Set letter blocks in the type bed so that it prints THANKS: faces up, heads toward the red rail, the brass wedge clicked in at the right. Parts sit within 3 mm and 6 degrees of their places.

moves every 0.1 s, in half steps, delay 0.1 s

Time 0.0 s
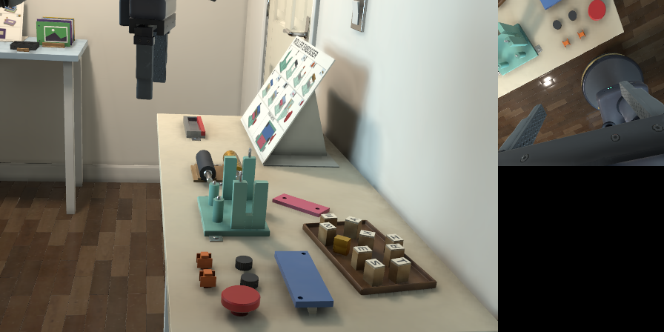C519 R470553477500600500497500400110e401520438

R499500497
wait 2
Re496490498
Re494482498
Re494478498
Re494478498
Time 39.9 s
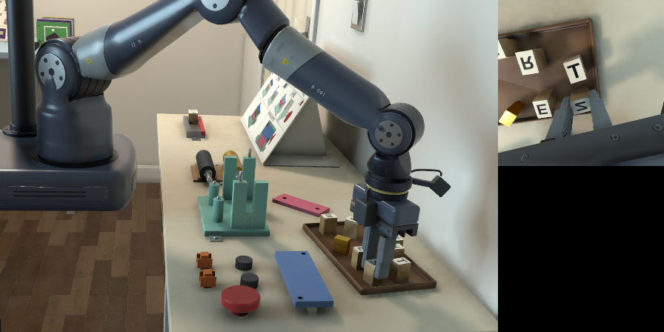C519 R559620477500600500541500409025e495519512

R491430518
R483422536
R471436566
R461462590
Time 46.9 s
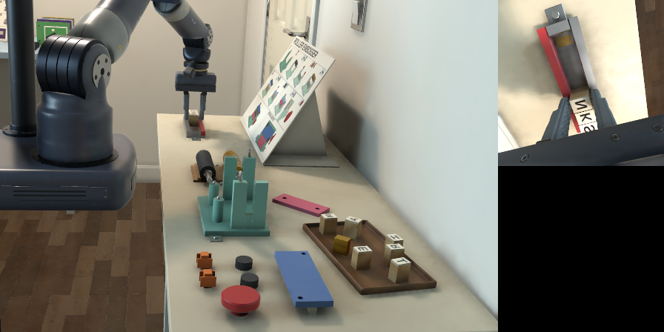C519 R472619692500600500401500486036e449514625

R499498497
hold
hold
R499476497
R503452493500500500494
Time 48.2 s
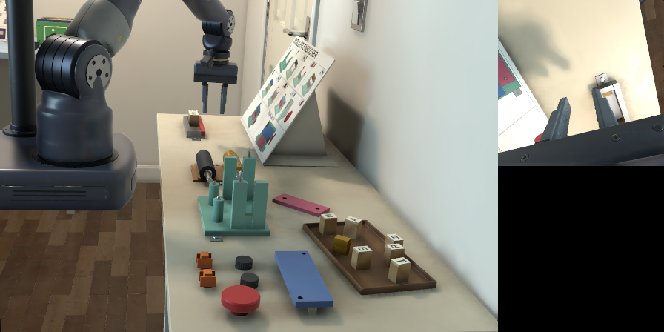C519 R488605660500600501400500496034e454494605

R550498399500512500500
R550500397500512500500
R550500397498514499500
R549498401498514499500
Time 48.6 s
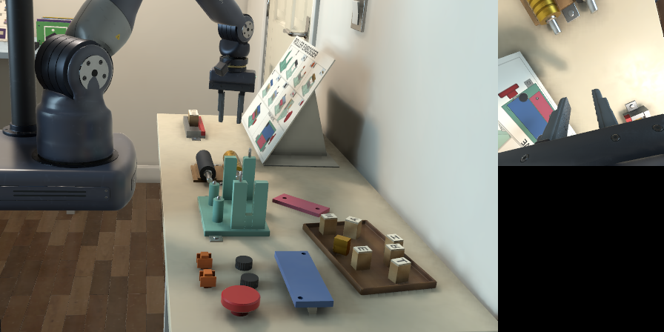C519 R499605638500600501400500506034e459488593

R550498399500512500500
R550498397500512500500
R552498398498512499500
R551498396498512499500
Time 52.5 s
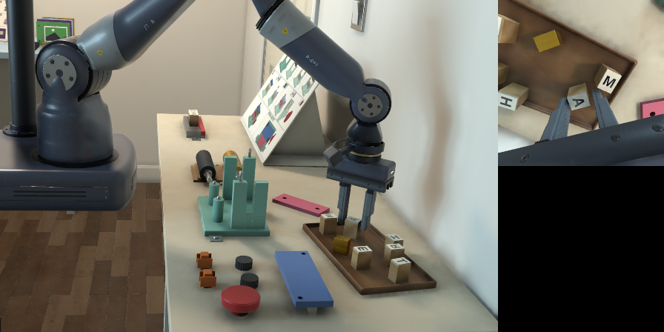C519 R558620521499600500415499552034e495506535

hold
R498500499
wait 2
R498498499501502498466
hold
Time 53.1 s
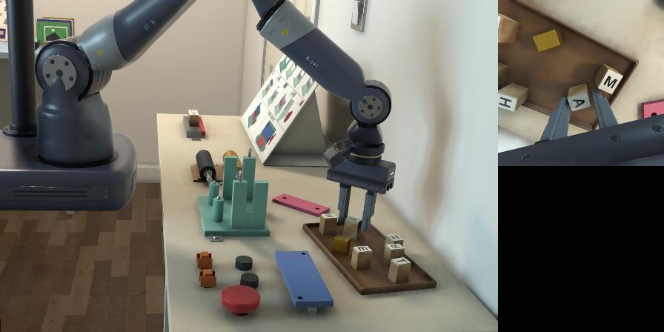C519 R558620521500600500415500552034e496506535

R498498499500500500500
hold
hold
hold
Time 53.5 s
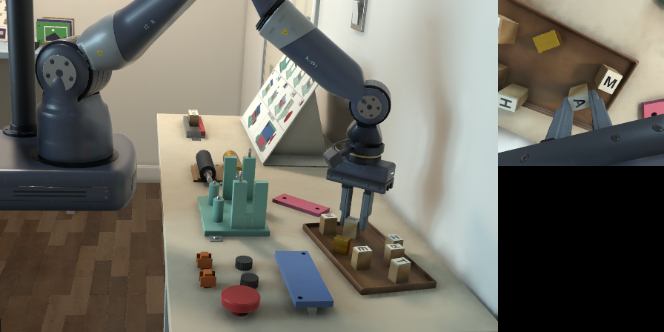C519 R558620521500600500415500552025e495506535

R498476499
R497450503
R490430515500498500500
R483426532500492500500
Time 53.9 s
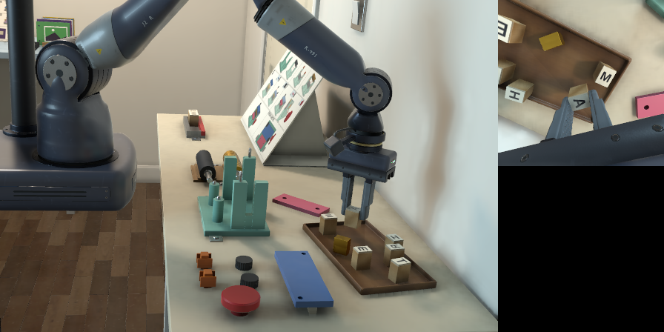C519 R558613522500600500415500552025e493503535

R469440556500478500500
R457462580500464500500
R451480590500450500500
R451488590500438500500
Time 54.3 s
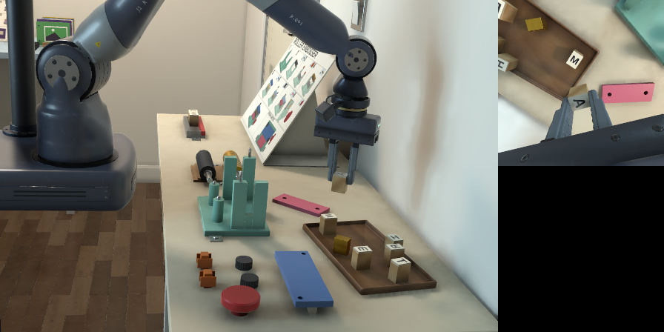C519 R551602535501600500406501534025e485493542

R450494592502434501500
R450496592502434501500
R450498592500432500500
R450498592500432500500
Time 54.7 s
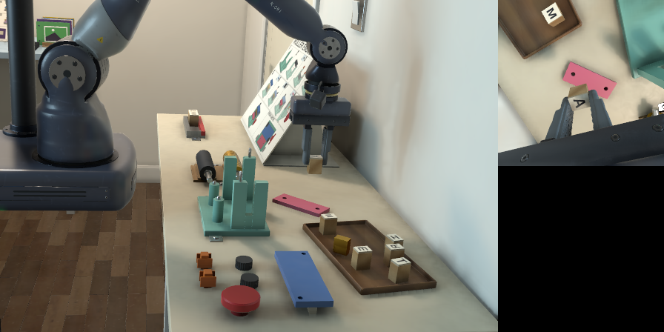C519 R540601555501600500401501485025e477487552

R450500592502432501500
R450500592501432503500
R451498590500434500500
R451498590500434500500
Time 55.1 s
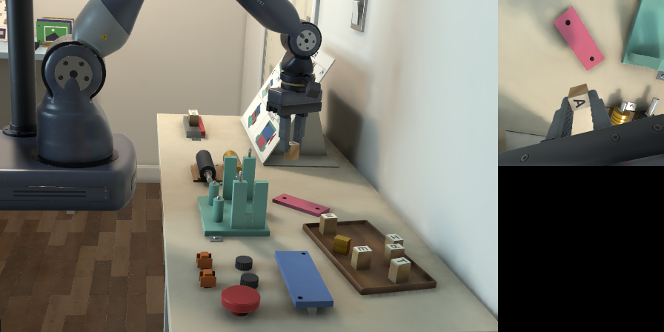C519 R529601576500600499422500437025e471483561

R450498592502432501500
R451498590502432501500
R451498590502434501500
R451500590502434501500
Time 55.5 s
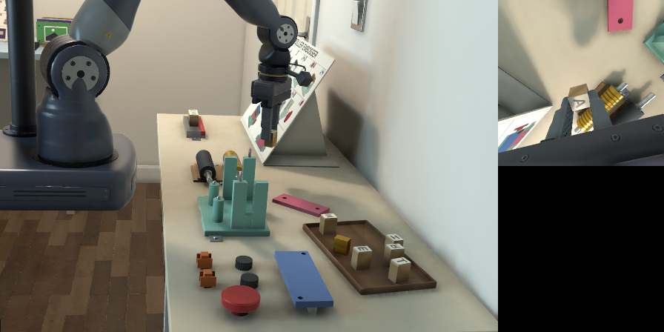C519 R519601596501600500464500407025e466482569

R451500590502434501500
R452500591500432500500
R452498591500432500500
R450498592501432503500
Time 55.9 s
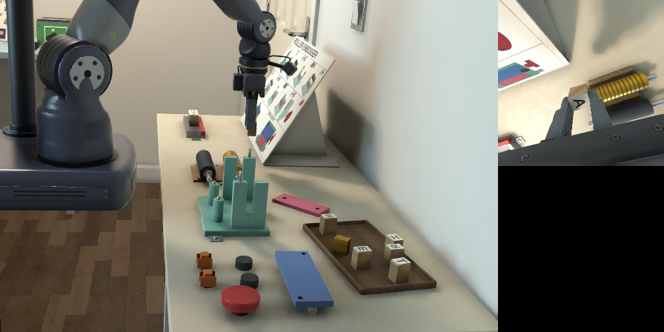C519 R508601616501600500514499401025e461482578

R451498588501434503500
R451500588502434501500
R451500590502434501500
R450498592502432501500
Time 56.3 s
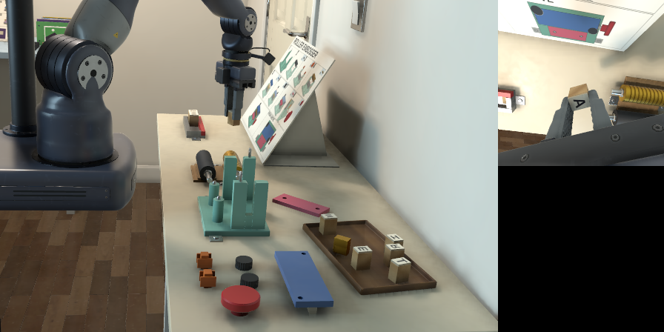C519 R498601636500600500561500420025e458485588

R451498590502432501500
R451498588500432500500
R451500590500432500500
R451502590502434501500
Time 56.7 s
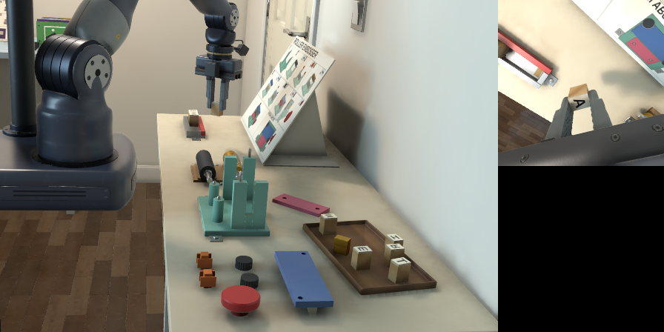C519 R487601657500600499592500462025e454489599

R453508589502438501500
R454512587502442501500
R459518574502458501500
R466524557502474501500
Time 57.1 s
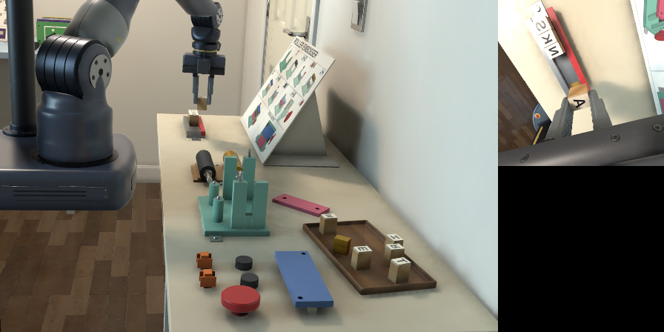C519 R477603676500600499600500505025e450497610

R479528537502486501500
R491524518
R496514505
hold
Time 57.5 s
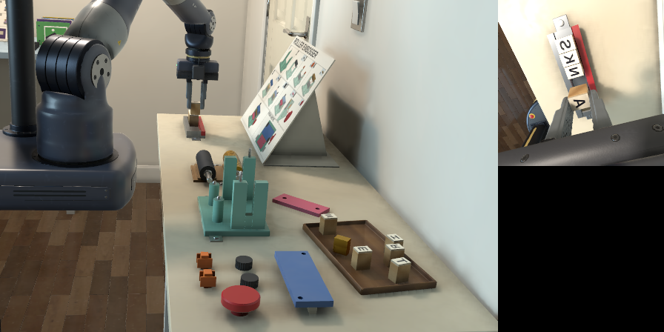C519 R473609684499600500599501514025e448504617

hold
R501498498
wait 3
R502498496
hold
hold
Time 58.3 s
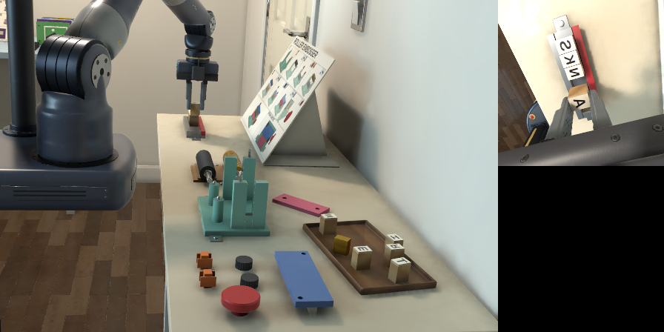C519 R473609684499600500599501514025e448504617

hold
R498510506
R495522511
R496526509
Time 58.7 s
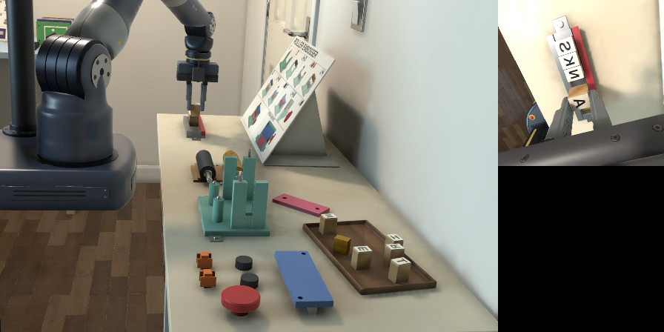C519 R473611684499600500599501514025e449505618

R499524502501498498500
R499520497
R499514497
R500512500
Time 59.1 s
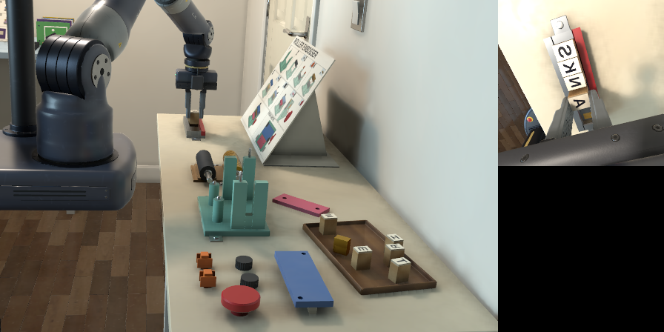C519 R473616685500600500599500515025e449508620

R500514500
R499510502
R498506504
hold
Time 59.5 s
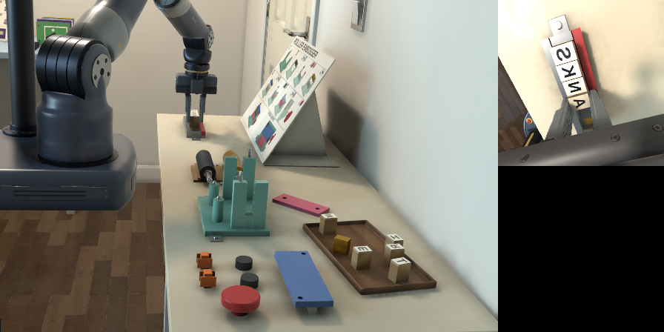C519 R473619686500600500599500515025e449510622

hold
hold
R500498500500500500515
hold
R499500497
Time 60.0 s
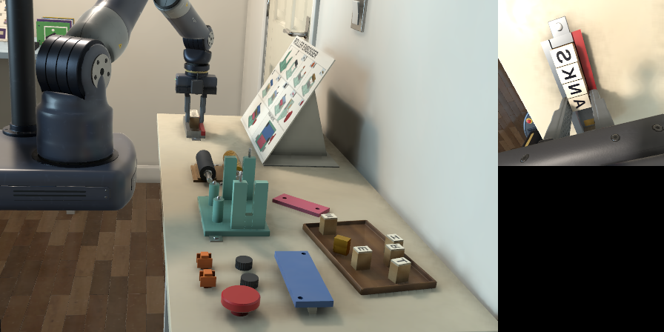C519 R473619686500600500599500515033e449510622

hold
hold
hold
R501476498
R503454493
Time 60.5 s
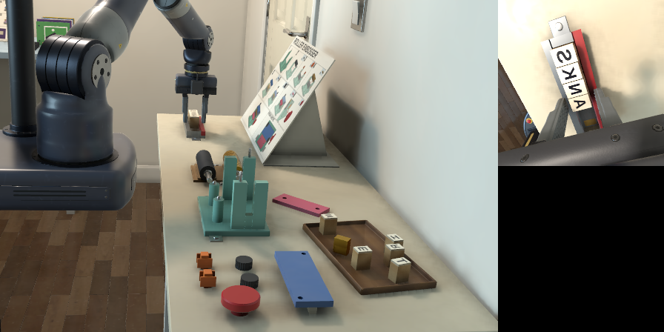C519 R473619686500600500599500515040e449510622

R517442468500504500503
R531446439500506500500
R544460419500510500500
R550478408500516500500
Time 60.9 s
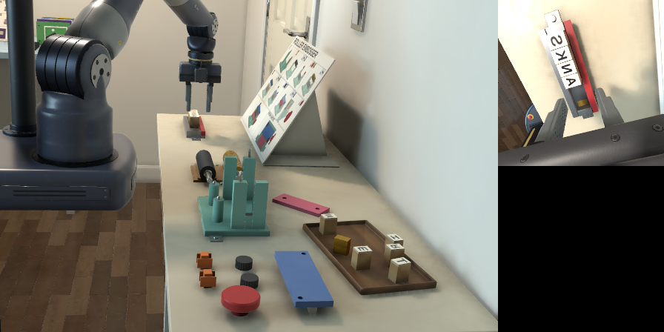C519 R476608680500600500599500513043e450502615

R554490403500520500500
R554494403500522500500
R555496401500522500500
R553498401500522500500
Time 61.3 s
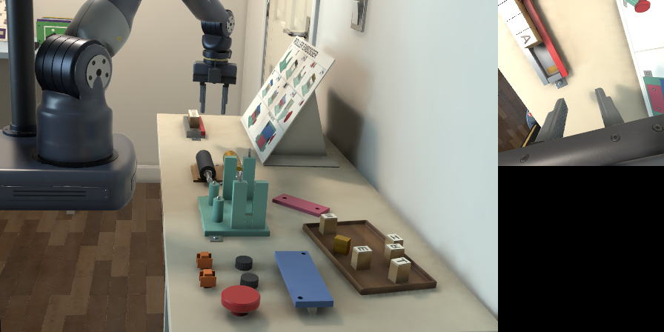C519 R488605660500600500600500499043e454493603

R552498403498522499500
R554498403498522499500
R555498401498522499500
R552500403500522500500
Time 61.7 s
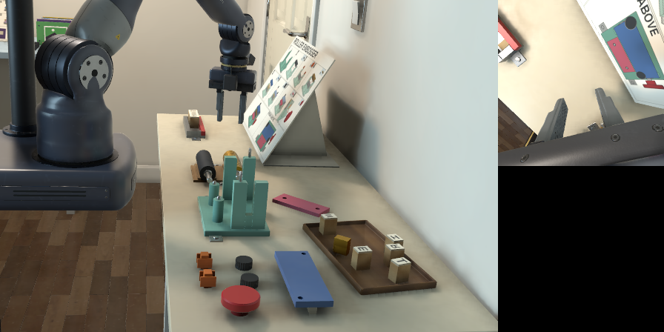C519 R499605638500600500598500482043e460488592

R552498404500522500500
R552498404498522499500
R552498404498522499500
R552498404500522500500
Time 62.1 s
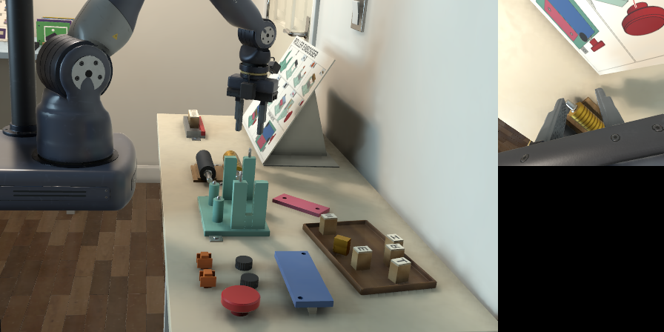C519 R511605617500600500594501466043e465486582

R552500403500522500500
R555500401498522499500
R554498405498522499500
R552498404498522499500
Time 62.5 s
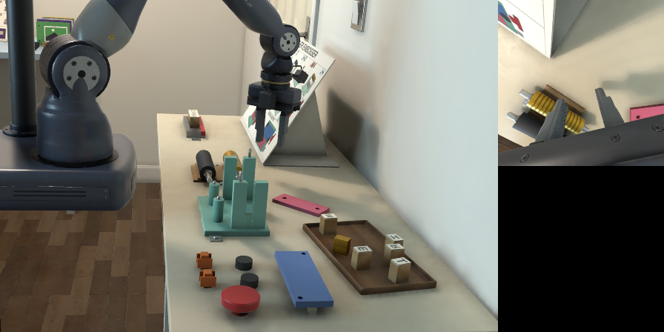C519 R523605596499600500587501450043e471485572

R552500404499522497500
R554500403501522498500
R552498404500522500500
R552498404498522499500
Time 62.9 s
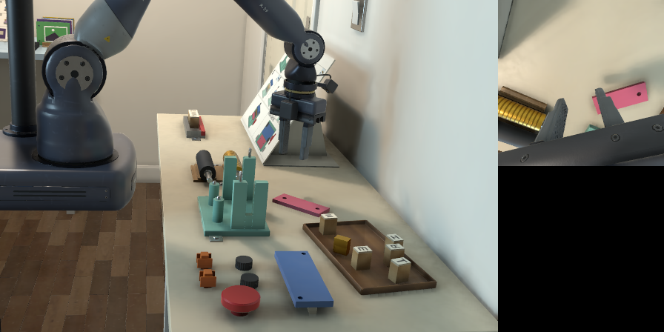C519 R534605575500600501577501436043e476487562

R554498403498522499500
R552500404498522499500
R552500404498522499500
R551500406500522500500
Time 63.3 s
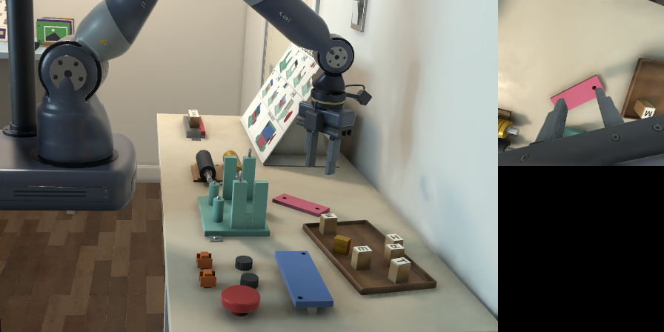C519 R546605554500600500565500424043e483491552

R552500404500522500500
R552498404498522499500
R554500403499522497500
R554502405501522498500
